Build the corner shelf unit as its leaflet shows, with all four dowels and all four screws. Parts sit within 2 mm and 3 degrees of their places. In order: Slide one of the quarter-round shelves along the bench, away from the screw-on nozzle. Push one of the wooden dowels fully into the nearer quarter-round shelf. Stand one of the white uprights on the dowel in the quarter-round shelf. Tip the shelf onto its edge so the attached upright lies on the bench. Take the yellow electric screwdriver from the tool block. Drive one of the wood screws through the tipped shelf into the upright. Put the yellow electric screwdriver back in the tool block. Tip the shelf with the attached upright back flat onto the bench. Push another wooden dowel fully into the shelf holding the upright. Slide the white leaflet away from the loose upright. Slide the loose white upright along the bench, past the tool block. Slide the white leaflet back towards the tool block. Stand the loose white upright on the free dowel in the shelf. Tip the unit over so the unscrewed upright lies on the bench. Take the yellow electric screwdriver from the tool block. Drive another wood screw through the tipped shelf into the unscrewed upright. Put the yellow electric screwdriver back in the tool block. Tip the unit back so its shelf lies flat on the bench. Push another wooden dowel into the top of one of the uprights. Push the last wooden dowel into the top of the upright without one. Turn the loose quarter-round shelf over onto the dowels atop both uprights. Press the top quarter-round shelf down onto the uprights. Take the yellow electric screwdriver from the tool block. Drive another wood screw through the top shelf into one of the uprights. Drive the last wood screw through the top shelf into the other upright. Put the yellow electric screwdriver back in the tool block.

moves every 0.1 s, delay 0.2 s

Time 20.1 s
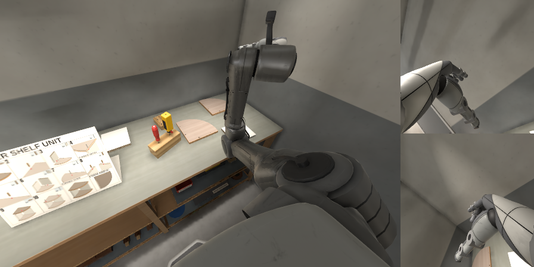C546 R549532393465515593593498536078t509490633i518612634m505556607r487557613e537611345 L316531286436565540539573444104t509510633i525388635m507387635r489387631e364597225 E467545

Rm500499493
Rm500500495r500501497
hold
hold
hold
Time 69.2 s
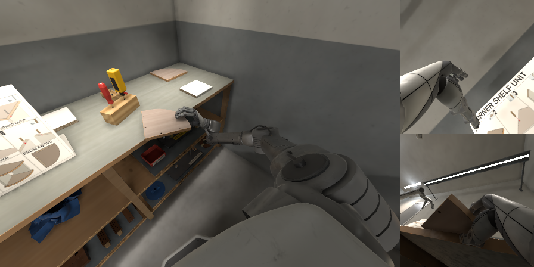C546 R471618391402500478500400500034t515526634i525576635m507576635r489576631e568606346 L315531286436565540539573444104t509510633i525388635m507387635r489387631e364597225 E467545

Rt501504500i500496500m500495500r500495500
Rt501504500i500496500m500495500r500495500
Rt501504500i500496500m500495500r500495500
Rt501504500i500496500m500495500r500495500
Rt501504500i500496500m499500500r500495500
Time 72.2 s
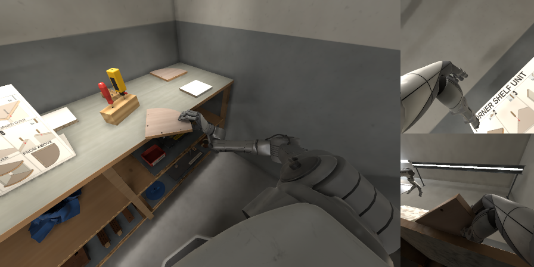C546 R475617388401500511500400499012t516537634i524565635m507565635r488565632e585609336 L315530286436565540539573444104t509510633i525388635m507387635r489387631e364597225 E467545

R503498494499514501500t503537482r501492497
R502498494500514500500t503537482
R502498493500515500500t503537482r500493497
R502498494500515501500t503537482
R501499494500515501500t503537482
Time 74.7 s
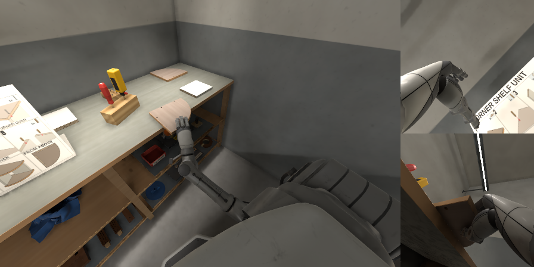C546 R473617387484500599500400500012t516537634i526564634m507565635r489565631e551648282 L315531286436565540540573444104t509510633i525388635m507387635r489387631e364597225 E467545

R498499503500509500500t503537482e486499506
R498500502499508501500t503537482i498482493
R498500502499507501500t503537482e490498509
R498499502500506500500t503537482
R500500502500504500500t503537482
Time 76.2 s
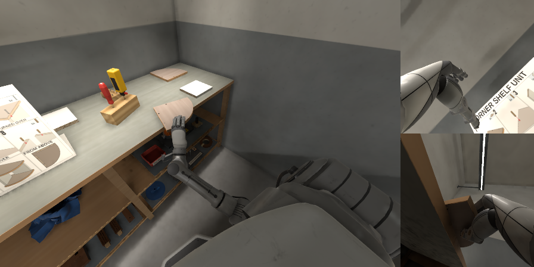C546 R471618389502500600500400500016t516535634i525566635m507567635r489567631e543647286 L315531286436565540539573444104t509510633i525388635m507387635r489387631e364597225 E467545

Rt499492500i500507500m500507500r500506500
Rt498490500i500512500m500510499r500509500
Rt498489500i500513500m500511500r500511500
Rt498490500i500512500m500510500r500511500
Ri500506500m500506500
Ri500502500
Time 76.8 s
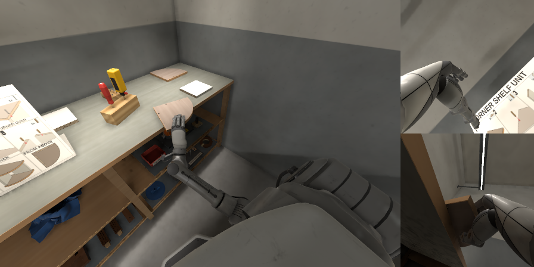C546 R471618389502500600500400500039t514524634i525580635m507579635r489578631e543647286 L315531286436565540539573444104t509510633i525388635m507387635r489387631e364597225 E467545

Rt500499500i500499500
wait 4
R502499500
R502499501
hold
hold
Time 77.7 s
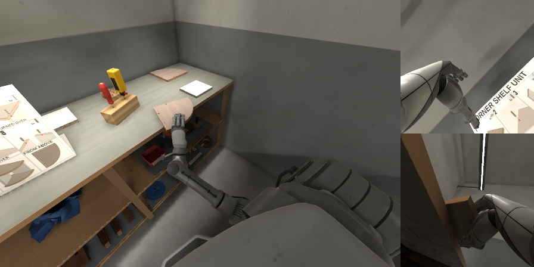C546 R471618389502500600500400500048t513519634i525583635m507583635r488584631e543647286 L315531286436565540539573444104t509510633i525388635m507387635r489387631e364597225 E467545

hold
R501499492e507500504
R501499483e514499506
R501500473e518499505
R500498466e519499504
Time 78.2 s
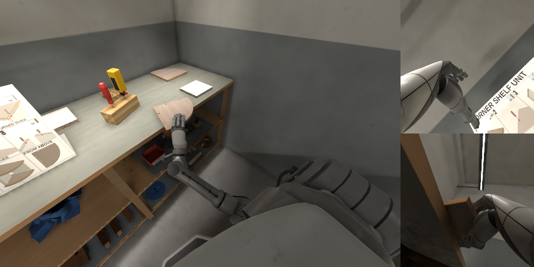C546 R471617387502500600500400500048t513519634i525583635m507583635r489584631e544647286 L315531286436565540540573444104t509510633i525388635m507387635r489387631e364597225 E467545

R500490464e516499501
R500480466e512499501
R501467475e508498507
R501457485e501498509
R501452490e495499507
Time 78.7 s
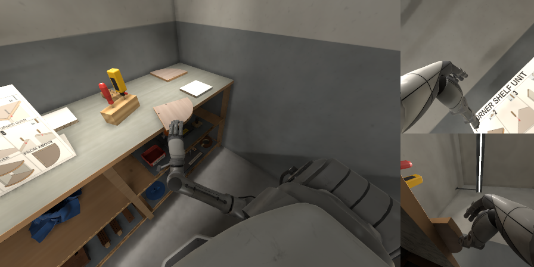C546 R471612370502501600500400501048t513519634i525583635m507583635r489584631e554647287 L315531286436565540539573444104t509510633i525388635m507387635r489387631e364597225 E467545

R501452490e490500504
R501454490e488500504
R501459491e491497512
R502468494e494496516
R502478496e497495518
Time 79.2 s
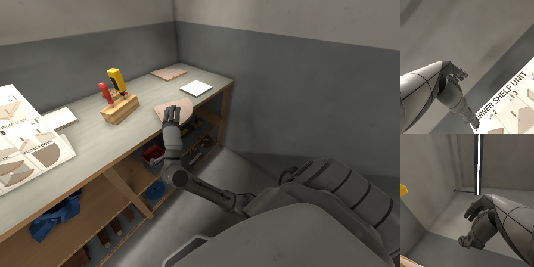C546 R471588365503501600500400501048t513519634i525583635m507583635r489584631e551646290 L315531286436565540539573444104t509510633i525388635m507387635r489387631e364597225 E467545

R501489498e499496513
Re500498507
hold
hold
R508499504500494500500t500502500i500499500m500499500r500498500
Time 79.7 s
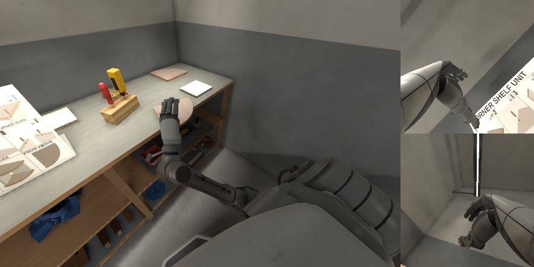C546 R471580363502500600500400500048t513519634i525583635m507583635r489584631e550645296 L315531286436565540539573444104t509510633i525388635m507387635r489387631e364597225 E467545

R515499509500488500500t500504500
R521500512500484501500t501512499i499494500m500497500
R522500513500482501500t500501500i500500501m499500500
R522500513501481500500t500497500i500500501m500499500
R521499513501482500500i500502500
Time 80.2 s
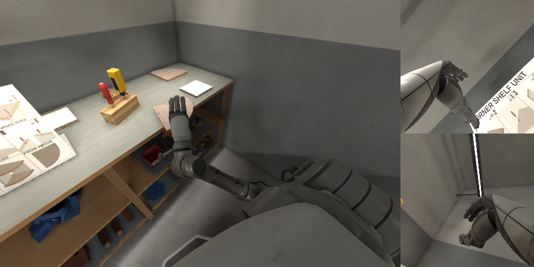C546 R476580367484500599500400500039t514525634i525580635m507581635r489582631e562642300 L315531286436565540539573444104t509510633i525388635m507387635r489387631e364597225 E467545

R522499514500482500500
R522500515500481500500
R521502514500481501500
R520505515500482501500
R519508516500482500500
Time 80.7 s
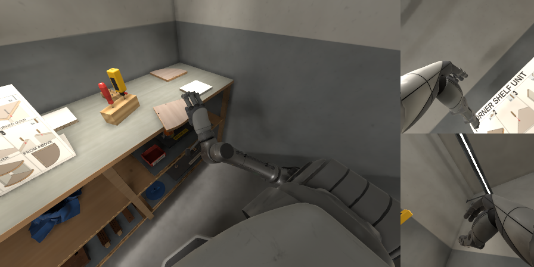C546 R485580374451500587500400500045t514520634i525581635m507581635r489582631e592627309 L315531286436565540539573444104t509510633i525388635m507387635r489387631e364597225 E467545

R519512516500482500500
R517521517500482501500e517483501
R513531518500484501500e510483510
R505541514500489500500
R498548510500494500500
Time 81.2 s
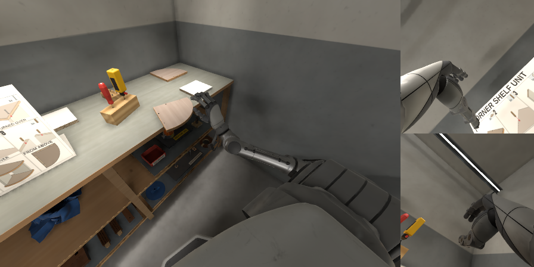C546 R494588383425499566500400500045t514520634i525581635m507581635r489582631e609614309 L315531287436565540539573444104t509510633i525388635m507387635r489387631e364597225 E467545

R494549506
R492545505
R494535503500500500500
R496524502e489506505
R498512501
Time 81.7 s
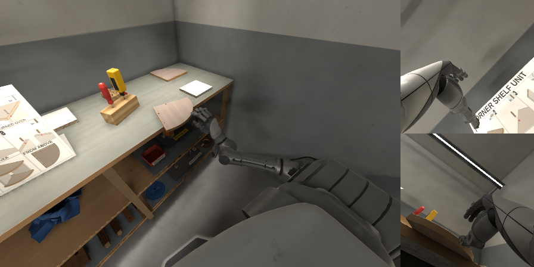C546 R492613387420499560501400499045t514520634i525581635m507581635r489582631e604616313 L315531286436565540539573444104t509510633i525388635m507387635r489387631e364597225 E467545

hold
hold
hold
hold
hold
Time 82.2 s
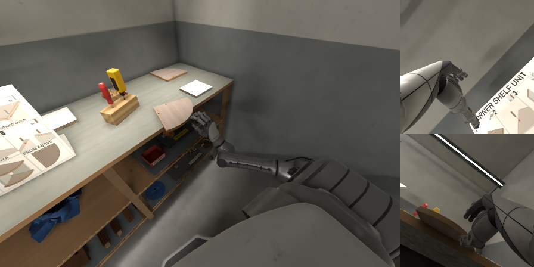C546 R491618388420499560500400499045t514520634i525581635m507581635r489582631e601618314 L315531286436565540539573444104t509510633i525388635m507387635r489387631e364597225 E467545

R500499499
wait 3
R495499503
R489499508
R483499513
R479499516
R479499516
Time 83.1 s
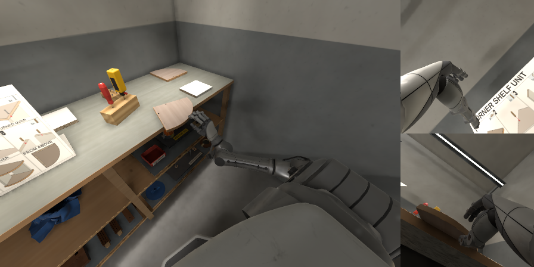C546 R487617390420499560500400499045t514520634i525581635m507581635r489582631e599619315 L315531286436565540539573444104t509510633i525388635m507387635r489387631e364597225 E467545

R481499514499501500500
R484499512
R488499509
R493499505
hold
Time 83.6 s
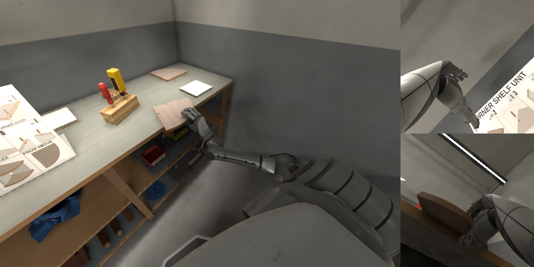C546 R477617398420499560501400500045t514520634i525581635m507581635r489582631e587622322 L315531286436565540539573444104t509510633i525388635m507387635r489387631e364597225 E467545

hold
hold
Rt501504500i500497500m500497500r500496500
Rt501505500i500495500m500496500r500495500
Rt501505500m500496500r500495500
Rt501504500i500495500m500496500r500495500
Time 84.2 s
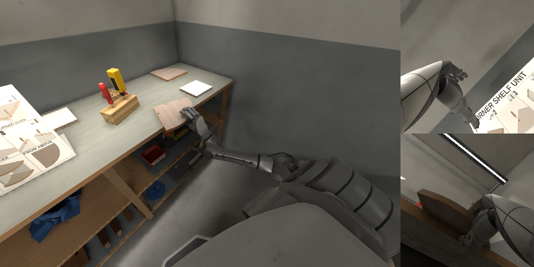C546 R476618399420500561501400500040t514523634i525579635m507579635r489579631e586622322 L315531286436565540539573444104t509510633i525388635m507387635r489387631e364597225 E467545

Rt501504500i500496500m500496500r500495500
Ri500495500m500496500r500495500
Rt501503500i500495500m500496500r500495500
Rt501503500i500495500m500496500r500495500
Rt501504500i500495500m500496500r500495500
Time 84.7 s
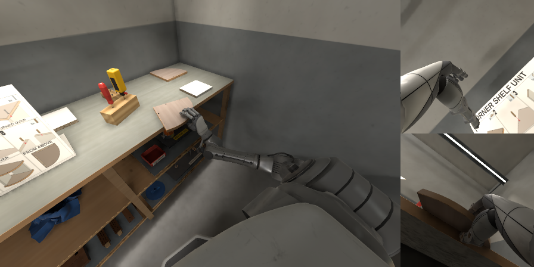C546 R476618399420500561500400500029t515528634i525572635m507573635r489572631e586622322 L315531286436565540539573444104t509510633i525388635m507387635r489387631e364597225 E467545

Ri500495500m500496500r500495500
Rt501504500i500495500m500496500r500495500
Ri501500500m500496500r500499500
Rt501504500m500496500r500500499
Rt501504500m499500500
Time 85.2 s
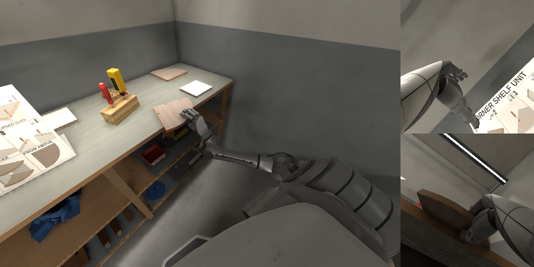C546 R476617399420500561501400500017t516533634i525566636m507567635r489566632e586622322 L315531286436565540539573444104t509510633i525388635m507387635r489387631e364597225 E467545

Ri499500500
Rt500506498i499495499m500497499r500499500
Rt502521492i498486495m500491496r500497499
Rt504533484i497479491m500487494r500494498
Rt504536482i497478491m500487494r500493498
Rt504535483r500494498
Rt504535483m499487495
Rt504535483
Rt504535483
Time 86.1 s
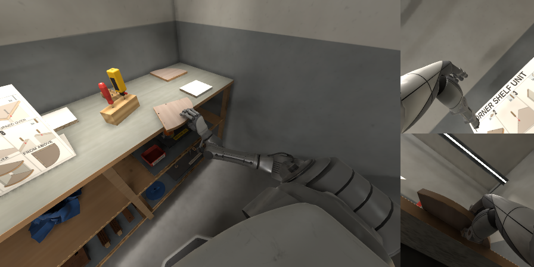C546 R476618399420500561500400500012t516537633i525565635m507566635r488566631e586622322 L315531286436565540539573444104t509510633i525388635m507387635r489387631e364597225 E467545

Rt503535482
R501498498500502500500t503535482
R501497497500505500500t503535483e499504495
R502497496500506500500t503535483e498507492
R502497496500507500500t503536482e496510488
R502497495500508501500t503536482e494513486
R502497496500509501500t503536482
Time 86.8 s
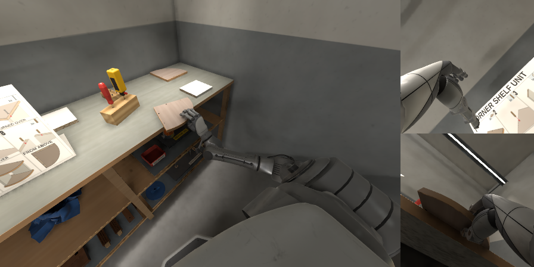C546 R476617398424500565500400500012t516537633i525564635m506565635r488566631e586624320 L315531286436565540539573444104t509510633i525388635m507387635r489387631e364597225 E467545

R502498495500509500500t503536482
R502497496500510500500t503536482
R501498496500510500500t503536482
R501498496500510500500t503536482
R501499496501510500500t503536483i497480492
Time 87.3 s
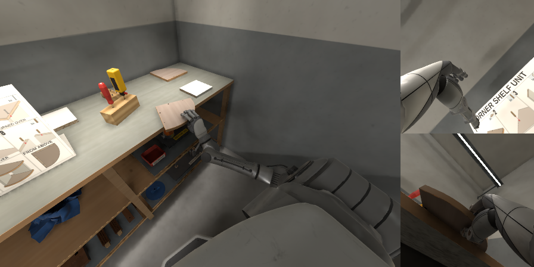C546 R477617397436500577500400500012t516537633i525564635m506565635r488565631e582632309 L315531286436565540539573444104t509510633i525388635m507387635r489387631e364597225 E467545

R501499496501510501500t503536483
R501499497500510501500t503536482m500488494
R501500497500509500500t503536482
R501500497500508500500t503536482
R501500498500507500500t502536482
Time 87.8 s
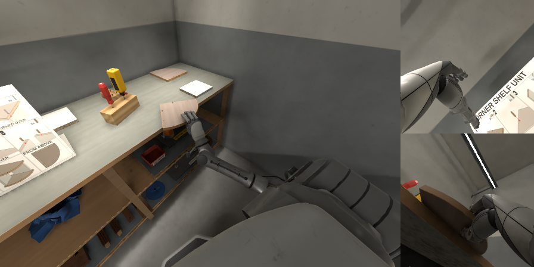C546 R478617396449500586501400500012t516537634i526564635m506565635r488565631e576638302 L315531286436565540539573444104t509510633i525388635m507387635r489387631e364597225 E467545

R500500498500506500500t502536482
R501500499500504500500t502536482
Rt502536482
R501500500500501500500t502536483
Rt502536483
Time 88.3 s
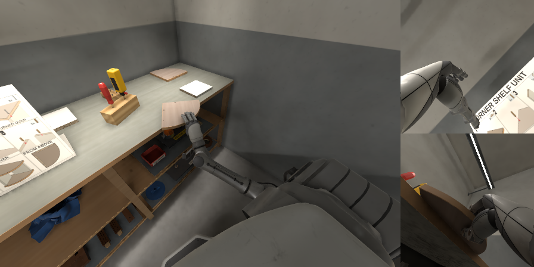C546 R479617395459500591501400500012t516537633i526564635m507565635r488565631e571641297 L315531286436565540539573444104t509510633i525388635m507387635r489387631e364597225 E467545

Rt502536483
R501499500t502536483
Rt502536483
Rt502536483
Rt502536483
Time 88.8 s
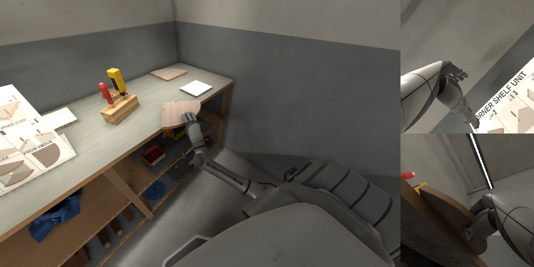C546 R478617395459500591501400500012t516537634i526564635m507565635r488565631e571641298 L315531286436565540539573444104t509510633i525388635m507387635r489387631e364597225 E467545

R501499499500500500500t501523491i497488495m499492496r500497499
Rt500504499i500498499m500499499r500499500
Rt500499500i500501500m500501500r500501500
hold
R501500500i500501500m500501500r500501500
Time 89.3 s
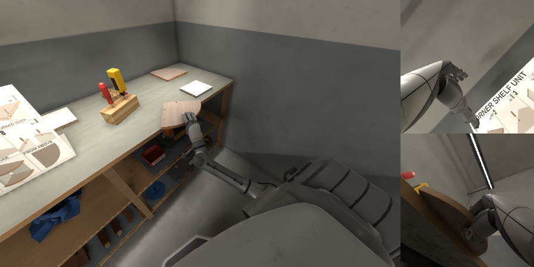C546 R479617395459500591500400500014t516535634i526565635m507566635r488566631e571641297 L315531286436565540539573444104t509510633i525388635m507387635r489387631e364597225 E467545

Rt500500499i500501500m500501500r500502500
Rt500497500i500504500m500504500r500505500
Rt499492500i500508500m500508500r500508500
Rt498490501i499511500m500510500r500510500
Rt498489500i499511500m500510500r500511500
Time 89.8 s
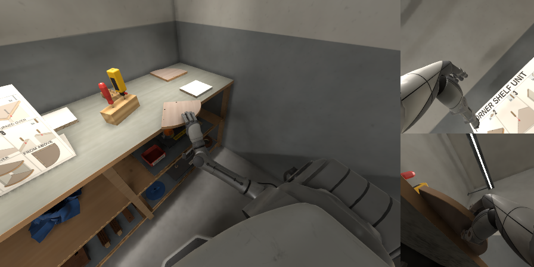C546 R479617395460500591500400500023t515531634i526570635m507571636r488571631e571641297 L315531286436565540539573444104t509510633i525388635m507387635r489387631e364597225 E467545

Rt498491500i499509500m500509500r500510500
Rr500506500
hold
hold
hold
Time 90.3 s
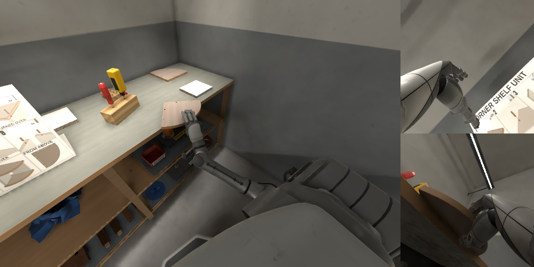C546 R479617395460500591500400500048t513519634i525583635m507583636r488584631e571641297 L315531286436565540539573444104t509510633i525388635m507387635r489387631e364597225 E467545

hold
Re495502497
Re486508485
Re477512476
R501499499e473512474
Re472510477
R502500497e476507479
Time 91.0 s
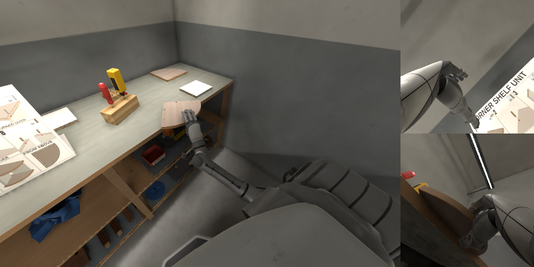C546 R478617395459500591500400500048t513519634i525583635m507583636r488584631e563645289 L315531286436565540539573444104t509510633i525388635m507387635r489387631e364597225 E467545

R505500490e490505481
R509500480
R514499470
R517494464
R515481466
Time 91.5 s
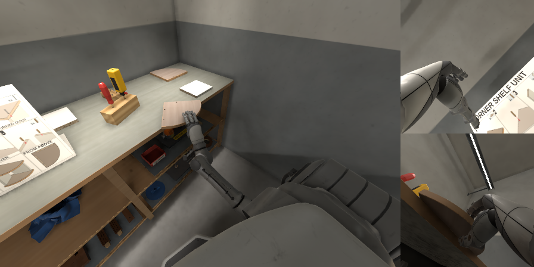C546 R480617391459500591500400500048t513519634i525583635m507583636r488584631e559648279 L315531286436565540540573444104t509510633i525388635m507387635r489387631e364597225 E467545

R512467473
R509456481
R507449487
R505447490
R502450490502497500500
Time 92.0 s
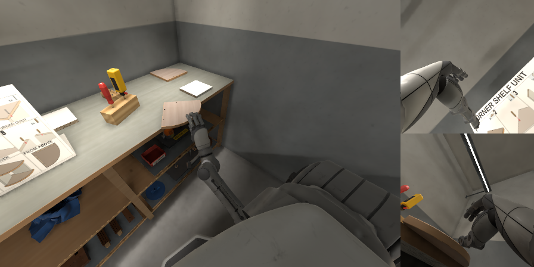C546 R487602375460500591500400500048t513519634i525583635m507583636r488584631e553648257 L315531287436565540539573444104t509510633i525388635m507387635r489387631e364597225 E467545

R496460489503492498500
R491472490504488496500e507502519
R487484492505485495500e537504533
R484493494505483495500e554503543
R482499495505483494500e558498548
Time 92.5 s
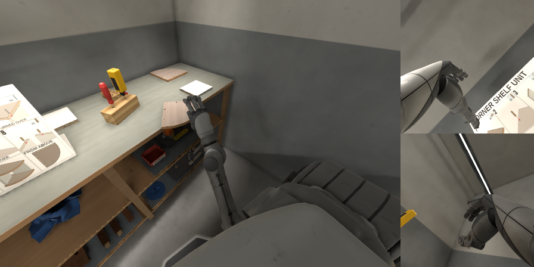C546 R485582370448499586496400496048t513519634i525583635m507583636r488584631e546649260 L315531287436565540540573444104t509510633i525388635m507387635r489387631e364597225 E467545

R482503495504483493500e557492550
R484506497502484491500e552487549
R486509500499485490500e544483546
R489513502496486488500e533484539
R492516505494488487500e522487530
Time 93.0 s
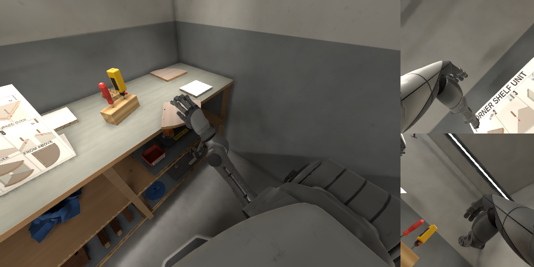C546 R475582367427501568486402488048t513519634i525583635m507583636r488584631e568646280 L315531287436565540539573444104t509510633i525388635m507387635r489387631e364597225 E467545

R495518507493492486500e509492519
R498519508491494485500
R500521510490496485500
R502521511489498485500
R504519513488500486500
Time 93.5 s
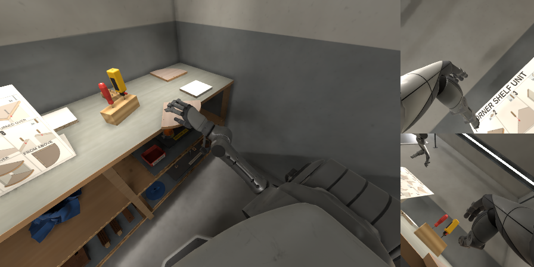C546 R470593369419527552465407494048t513519634i525583635m507583636r488584631e578640294 L315531286436565540539573444104t509510633i525388635m507387635r489387631e364597225 E467545

R507518515488502487500
R510516517488505487500
R513514518488507488500
R516511519488510491500
R519508520489513492500
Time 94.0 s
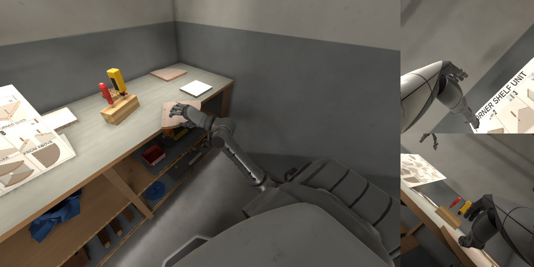C546 R473606378432560543441421516048t513519634i525583635m507583636r488584631e573640300 L315531286436565540539573444104t509510633i525388635m507387635r489387631e364597225 E467545

R521506520490514493500e478505502
R521505520491515493500e478504504
R520504520491515494500
R521504521491515494500
R521504521491515493500
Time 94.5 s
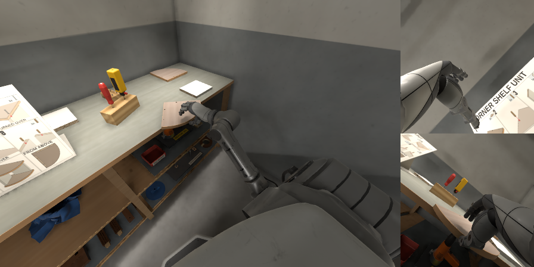C546 R483610388449575543438434542048t513519634i525583635m507583636r488584631e566641301 L315531286436565540539573444104t509510633i525388635m507387635r489387631e364597225 E467545

R520504520491515493500
R517503517493513495500
R513502512495510496500
R507501506
hold
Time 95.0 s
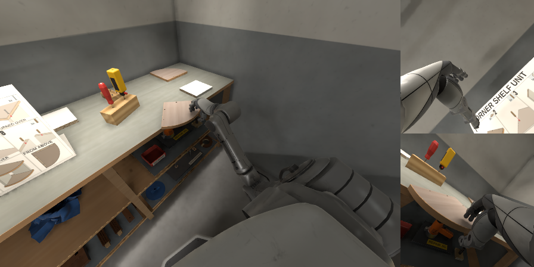C546 R495614399470587539447451569048t513519634i525583635m507583636r488584631e558640308 L315531286436565540539573444104t509510633i525388635m507387635r489387631e364597225 E467545

hold
hold
R501497500500500500500 L501498499
R501494500e497495501 L501494499e500495501
R501489499e497490500 L501489499e501490501
R501485499e498484499 L501483499e501485501
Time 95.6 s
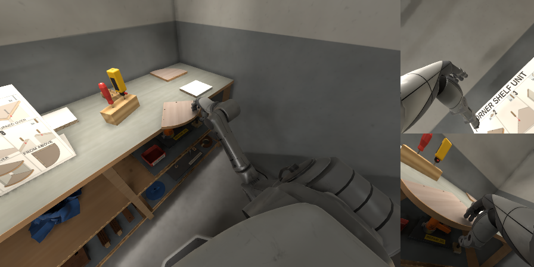C546 R496614400473588539448452571048t513519634i525583635m507583636r488584631e558639309 L315531286436565540539573444104t509510633i525388635m507387635r489387631e364597225 E467545

R501481499e499480500 L502480499e501481500
R501476499e499478502 L502476500e500478501
R501473499e499477505 L501473500e498475502
R501474500e499477505 L501473499e498475502
R501477500e499478502 L501476499e500478501
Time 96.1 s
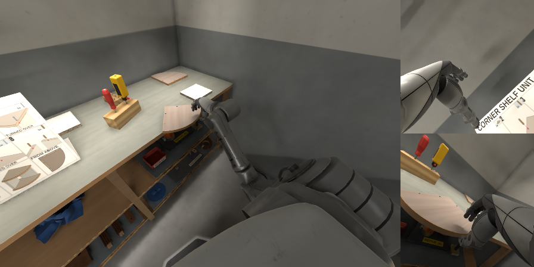C546 R496613400473588539448452571048t513519634i525583635m507583636r488584631e557638309 L315530286436565540539573444104t509510633i525388635m507387635r489387631e363595225 E467545

R501479499e499479500 L501478499e501480501
R501479499e499479500 L501479499e501480501
R501478499e499479501 L501478499e500479501
R501479500e499479501 L501478499e500480500
R501480500e499479500 L501480499e501481500
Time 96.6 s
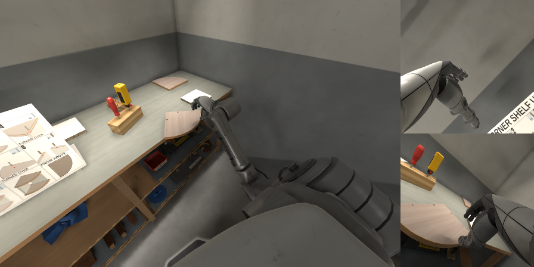C546 R496612400473588539448452571048t513519634i525583635m507583636r488584631e557639309 L315529286436565540539573444104t509510633i525388635m507387635r489387631e363596225 E467545

R501479499e499479501 L501479499e501480501
R501479499e499479501 L501478499e501480501
R501478499e499479502 L502477499e500479501
R501479500e499479501 L502478499e500480501
R501479500e499479500 L501479499e501481501
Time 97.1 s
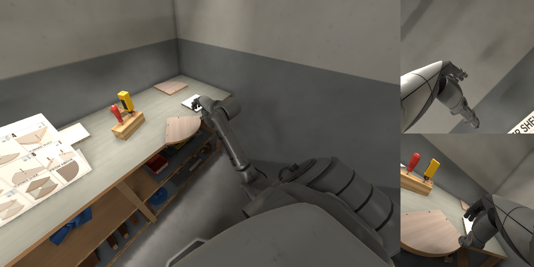C546 R496612400473588539448452571048t513519634i525583635m507583636r488584631e557639309 L315529286436565540539573444104t509510633i525388635m507387635r489387631e363596225 E467545

R501479499e499479500 L501479499e501480500
R501478499e499479501 L501478499e500480500
R501478499e499479501 L501478499e500479501
R501479499e499479501 L501479499e501480501
R501479499e499479501 L502478500e501480501
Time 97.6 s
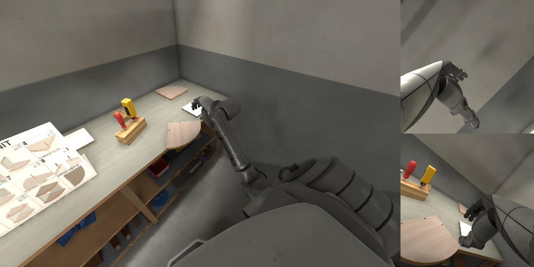C546 R496612400473588539448452571048t513519634i525583635m507583636r488584631e557638309 L315529286436565540539573444104t509510633i525388635m507387635r489387631e363595225 E467545

R501479500e499479501 L502478499e501480501
R501479500e499479501 L501478499e501480501
R501479499e499479501 L501479499e501480501
R501480499e499479500 L501480499e501481501
R501482499e499480499 L502482499e502483500
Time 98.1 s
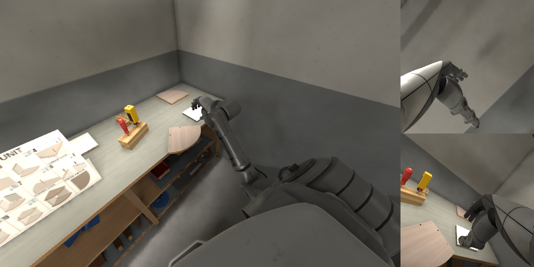C546 R496612400473588539448452571048t513519634i525583635m507583636r488584631e557638309 L315529286436565540539573444104t509510633i525388635m507387635r489387631e363595225 E467545

R501486499e499482497 L502485499e503486499
R501490499e499488498 L501490499e502490500
L501495499
hold
hold
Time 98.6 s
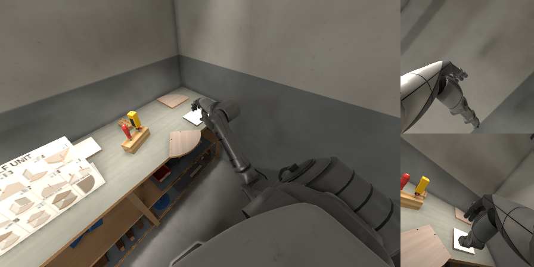C546 R496614400473588539448452571048t513519634i525583635m507583636r488584631e558640308 L315531286435565540539573444104t509510633i525388635m507387635r489387631e364598225 E467545

hold
hold
hold
B503497506
B510492517
